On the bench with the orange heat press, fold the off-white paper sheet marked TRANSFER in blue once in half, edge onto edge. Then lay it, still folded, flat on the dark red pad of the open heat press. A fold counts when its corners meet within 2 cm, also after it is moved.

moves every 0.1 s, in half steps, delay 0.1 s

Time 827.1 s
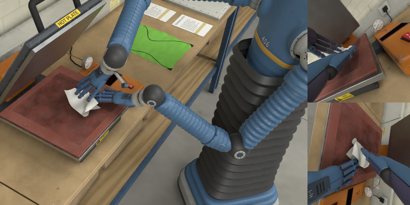C542 R483772568528581551409539486031t562620584i527660611m504672617r481663612e523702663 L492804563473595513593530477031t562380584i527339611m504328618r482338612e630827547

R511472504 Lm500506506
R511470506
R512468508 Lm500505506r500501502
R514468507
R517472511
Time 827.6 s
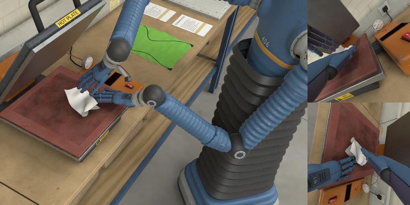C542 R486765569527581551409539486031t562620584i527660611m504672617r481663612e523698665 L492804563473595513593530477032t562380584i527339611m504328618r482337612e630827547

R521478514 Lm499505506r500502502
R524488517 Lm499504505
R524494517 Lm499506506
R515502513 Lm499508508
R508508507
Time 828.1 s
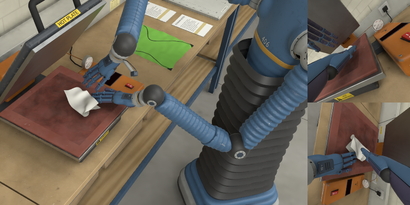C542 R491763573527582551409539486031t562620584i527660611m504672617r481663612e523697670 L492804563473595513593530477032t562380584i527339611m504328618r482337612e630827547

R504512501 Lm500504504
R502510500 Lm500505504
Lr500502501
hold
Lm499506507
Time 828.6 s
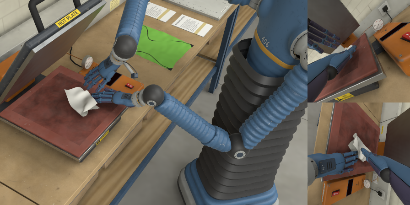C542 R491766573528581551409539486031t562620584i527660611m504672617r481663612e522698671 L492804563473595513593530477031t562380584i527339611m504328617r482337612e630827547

Lm499504505
R502498500 Lm500505506
R500500500
R494506501 Lr500502503
R492508502
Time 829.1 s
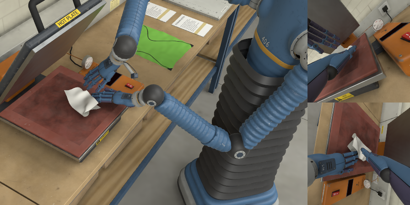C542 R490766573528581551409539486031t562620584i527660611m504672617r481663612e522699670 L492804563473595513593530477032t562380584i527339611m504328617r482337612e630827547

R491508504 Lm500506506
R491508504
R490508502
R492508502 Lm500506507
R490508502
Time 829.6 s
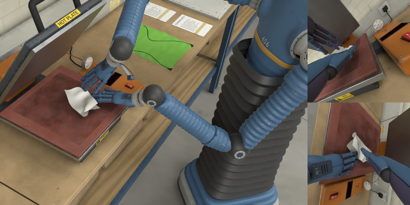C542 R487769574528581551409540486031t562620584i527660611m504672617r481663612e522700670 L492804563473595513593530478031t562380584i527339611m504328617r482337612e630827547

R490508502
R492508502
R494508501
R496510501 Lm500505506
R498512500
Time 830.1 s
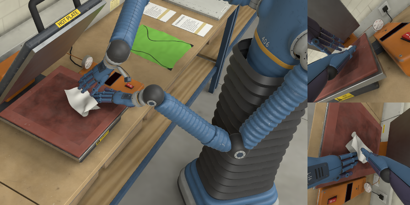C542 R485772574528581551409540486031t562620584i527660611m504672617r481663612e522701670 L492804563473595513593530478031t562380584i527339611m504328618r482337612e630827547

R498514500
R498514500
R500512500 Lm500505505
R500512502 Lm500504505
R500510502 Lr499501502
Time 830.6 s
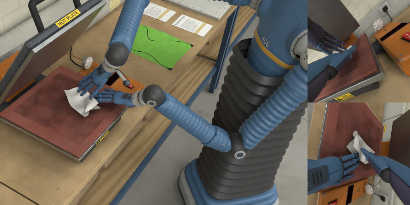C542 R484776574528581551409539486031t562620584i527660611m504672617r481663612e522704669 L492804563473595513593530478032t562380584i527339611m504328618r482337612e630827547

R500510500 Lm500505505
R500508498 Lm500508508
R500508500 Lm500508507
R500508500 Lm500505505r499501501
R500508500 Lm500505505
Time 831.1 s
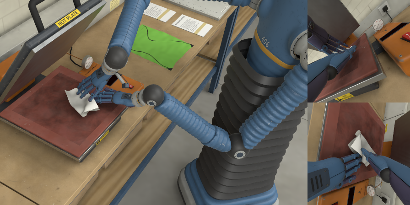C542 R483780574528581551409539486031t562620584i527660611m504672617r481663612e522706669 L492804563473595513593530477031t562380584i527339611m504328617r481337612e630827547

R500506500
R500504500 Lr500502502
R502504500 Lr500503502
R502504500
hold
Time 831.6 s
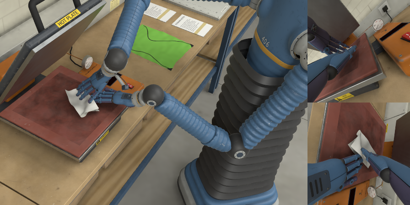C542 R483782574527582551409539486031t562620584i527660611m504672617r481663612e522707669 L492804563473595513593529477032t562380584i527339611m504328617r481337612e630827547

Lm500505506
Lr501502503
hold
R500498500i500501499m501500501
R498498498 Lm500506506
R497498496
R497498495
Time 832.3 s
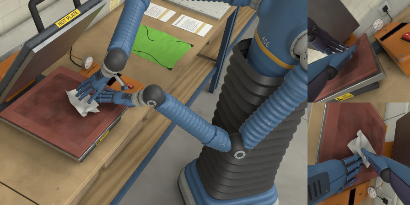C542 R482782574527582551409539486031t562620584i527661610m504672618r481663612e522707668 L492804563473595513593530478032t562380584i527339611m504328617r482337612e630827547

R495498495
R495498495m502500499
R495498495i500499501
R495498495
R495498495 Lm499506507
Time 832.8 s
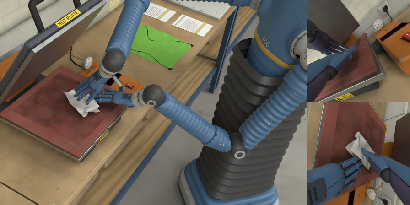C542 R480782572527582551409539486030t562620584i526660612m504671618r481663612e522707666 L492804563473595513593530478032t562380584i527339611m504328617r482337612e630827547

R494498493i501501499m502502498
R494498493
R495498495
R495498495i501501499
R493498495
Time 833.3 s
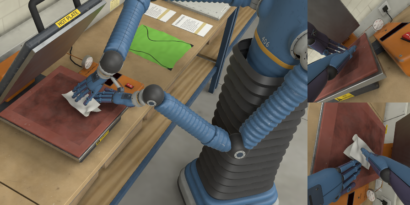C542 R479782571527582551409539486031t562620584i527661611m504672618r481663612e523707664 L492804563473595513593530478032t562380584i527339611m504327617r482337612e630827547

R495498497 Lm500506507
hold
Rm501502498 Lm500506506
Ri501499500 Lm500505505
hold
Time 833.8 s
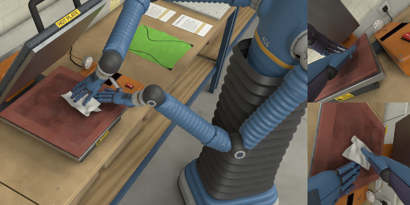C542 R478782570527582551409539486032t562620584i527661611m504673617r481663612e523707663 L492804563473595513593530478032t562380584i527339611m504327617r482337612e630827547

L502500500m500506506
Rm501500500 L502496500
L504494499
Ri500500501 L506492501
Rm501499500 L510490500m500505505
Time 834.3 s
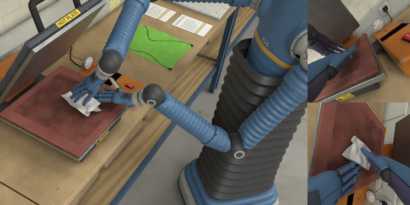C542 R478782570527582551409539486032t562620584i527661610m504673616r481663612e523707663 L493803563474596513593529478031t562380584i527339611m504329619r482339614e630826547

Rm501499501 L514490499500502498500r500499500
L518492498m500503503r500499498
L520494498500502500500m500501502
L522494499m500499500
Rm501499501 L524492499500502500500m500497497r500501501
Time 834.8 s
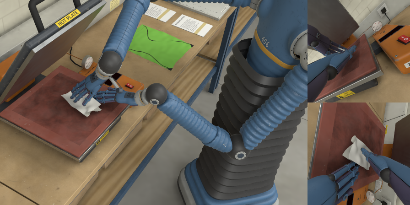C542 R478782570527582551409539486031t562620584i527661611m504673617r481663612e523707663 L497802562474596513593528476030t562380584i527339611m504332622r482341617e632827546

Ri499500500 L530490498m500496496r499496495
L536490497500504500500m500497496
Rm501499502 L542488495500506500500
L546490494500506500500
Rm500498502 L547490488500506500500r500501501
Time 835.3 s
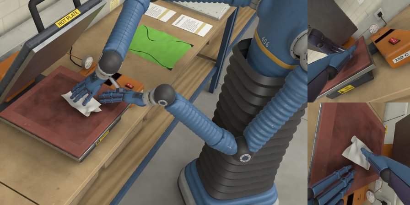C542 R478782570527582551409539486031t562620584i527661611m504673617r481663612e523707663 L505800561474596514592529473031t562380584i527339611m504328618r482340616e636829545

Ri501500500 L546486478500508500500e524504466
L548484463500512500500
L546482447498516500500r500494493
Rm501499501 L545480442498516500500
L545478440498516498500
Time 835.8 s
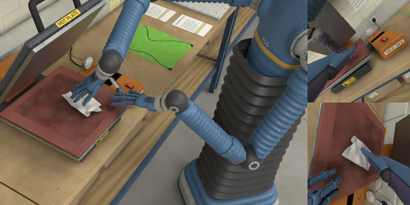C542 R478782570527582551409539486031t562620584i527661611m504672618r481663612e523707663 L517797552475596516588529463031t562380584i527339611m504328618r482342618e644830535

R502498502 L542478438498518498500
L537478435498518500500r500501500
L512480430498522500500
L476480425498528500500r500501500
L451482420498532500500r499494493
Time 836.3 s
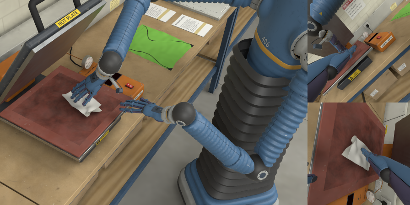C542 R478782570527582551409539486031t562620584i527661611m504672618r481663612e523707663 L524792534478596518580529447031t562380584i527339611m504328618r483344620e647827520

L444482418498532500500
L444482420498532500500
Rm502500501 L444480420498530500500
L445480422498530500500r500501500
Rm502500500 L445480422498532500500e427428456
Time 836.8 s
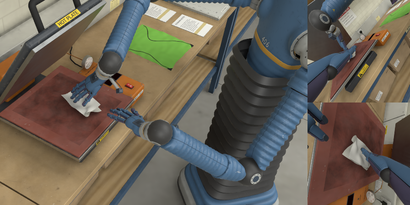C542 R478782570527582551409539486031t562620584i527661611m504672618r481663612e523707663 L508788510484596523558528424031t562380584i527339611m504328618r482341617e627809499

L444482420498532500500r500501500e424422461
L445480422498530500500r499494492e429414456
L461484443498522500500e452428457
L484490475498510500500
hold
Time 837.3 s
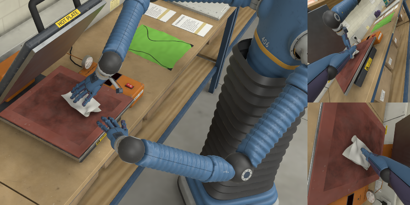C542 R478782570527582551409539486031t562620584i527661611m504672617r481663612e523707664 L496785493490596525540527412031t562380584i527339611m504328618r482342618e614792490

hold
Ri499500500
hold
hold
L499498504
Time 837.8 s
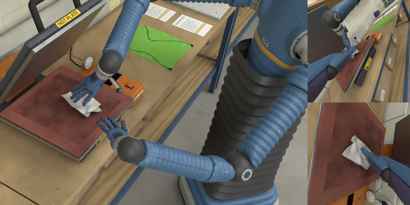C542 R478782570527582551409539486031t562620584i527661611m505673617r481663612e523707664 L496785494489596525540527412031t562380584i527339611m504328618r482341617e613792489

Ri501500500m501499502
hold
L501494504
Rm501498501
Rm500499500
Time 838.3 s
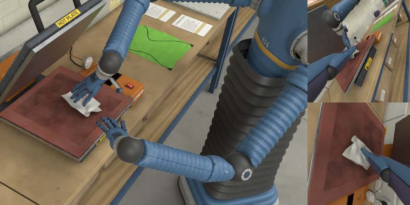C542 R478782570527582551409539486031t562620584i527661611m505673618r481663612e523707664 L496785494489596525540527412031t562380584i527339611m504328618r482341617e613792489

R505496505m500498501
R509494506500502498500
R514494509500506498500 L503496504
R517496511500510498500
R519498510500512498500m501500500
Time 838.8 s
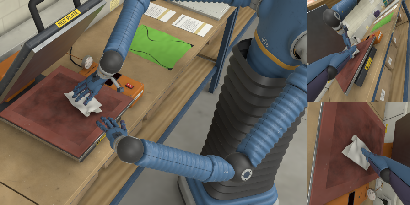C542 R480782571529582550409539489031t562620584i527661611m504671618r481663612e522707665 L496785494489596525540527412031t562380584i527339611m504328618r482341617e613792489

R520498508500512500500e500516498
R522496510500512500500 Le496498501
R520498510500512498500e499516496
R519490510502512498500m501499503
R521504512502512498500m500500501
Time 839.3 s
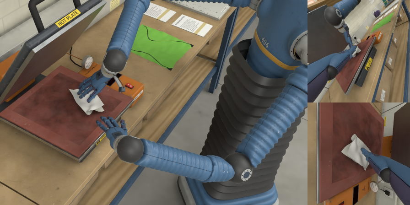C542 R485782573534582546408539500031t562620584i527661611m505672617r481663612e522708667 L496784494489596525540527412031t562380584i527339611m504328618r482341617e613791489

R520500510500512498500m499500500
R519494510500512498500
R520496510500512498500m500499500
R520496510500512498500m501499500
R520498510500512498500m502499499e500502500
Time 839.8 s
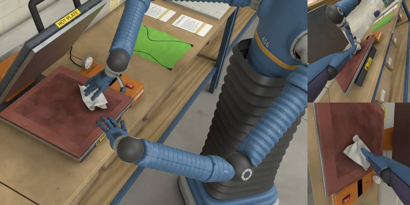C542 R491782574539582542408539510029t562620584i527661611m503668623r481663612e522709670 L496785494489596525540527412031t562380584i527339611m504328618r482341617e613792489

R520498510500510498500m502505491e501492496
R520498510502510498500m502506489e499488496
R520494510499512496500m503504492e499484496
R520506510499512496500m501502497e501496496 Le498504502
R518490508500512498500m500498504e501482496
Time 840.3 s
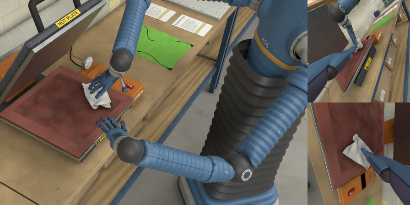C542 R496782576543582538410539519033t562620584i527662610m505674612r481663612e522704671 L496785494489596525540527412031t562380584i527339611m504328618r482341617e613792489

R520496510500512498500e501484496
R519496510500512500500m499497505e501486494
R512498508m499500501
Rm500500501
R501496504500500498500
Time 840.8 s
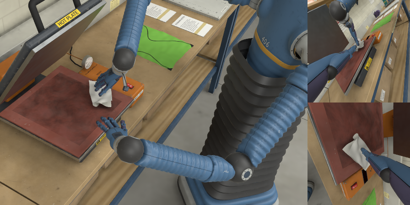C542 R499782577546582535412539526031t562620584i527661611m504672617r481663612e522701672 L496785494489596525540527412031t562380584i527339611m504328618r482341617e613791489

hold
hold
R502494502
R502490502
R503488504
